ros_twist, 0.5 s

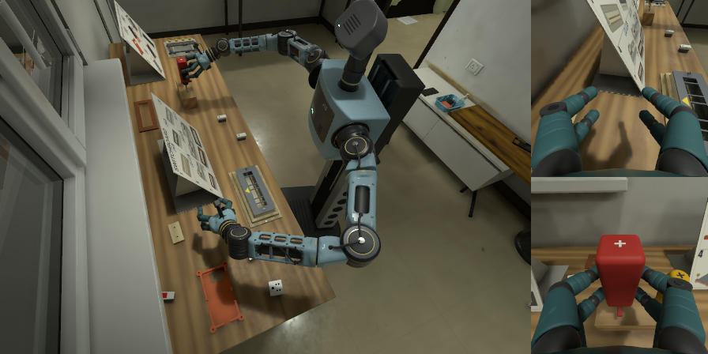R 641 -487 188, 88 24 -41, 26 -97 0, 35, tips 19 -25 130, 19 26 130, -19 26 130, -19 -25 130. L 520 262 149, 36 -77 -53, -91 -42 0, 57, tips 19 37 131, 19 -37 131, -19 -38 131, -19 37 131. Base. Camera 462 680 933, -15 -56 -81, -99 13 9

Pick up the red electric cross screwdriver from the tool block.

right_twist: {linear: {x: -0.038, y: 0.107, z: 0.113}, angular: {x: -0.01, y: -0.01, z: 0.15}}
right_gripper: {position: 0.020}
right_thumb: {thumb_x: 0.000, thumb_y: 0.000, thumb_z: 0.000}
right_index: {index_x: 0.000, index_y: 0.000, index_z: 0.000}
right_middle: {middle_x: 0.000, middle_y: 0.000, middle_z: 0.000}
right_ring: {ring_x: 0.000, ring_y: 0.000, ring_z: 0.000}
left_twist: {linear: {x: 0.000, y: 0.000, z: 0.000}, angular: {x: 0.00, y: 0.00, z: 0.00}}
left_gripper: {position: 0.057}
left_thumb: {thumb_x: 0.000, thumb_y: 0.000, thumb_z: 0.000}
left_index: {index_x: 0.000, index_y: 0.000, index_z: 0.000}
left_middle: {middle_x: 0.000, middle_y: 0.000, middle_z: 0.000}
left_ring: {ring_x: 0.000, ring_y: 0.000, ring_z: 0.000}
cmd_vel: {linear: {x: 0.000, y: 0.000}, angular: {z: 0.000}}
